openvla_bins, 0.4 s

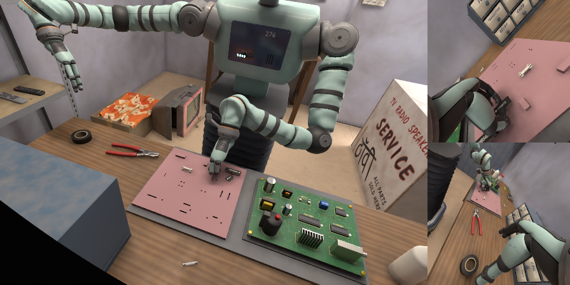R -433 -188 681, -11 77 63, 65 53 -54, 81, tips 13 -10 103, 18 89 104, 3 90 105. L 4 90 688, -11 78 62, 28 -57 77, 5, tips 15 -25 91, 16 -49 92, 5 -37 58. Camera 525, 11 -78 -62

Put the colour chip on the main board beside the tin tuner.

128 128 128 128 128 128 255 128 128 128 128 128 128 128 128 128 150 110 100 128 128 128 0 128 128 128 128 128 128 128 128 126
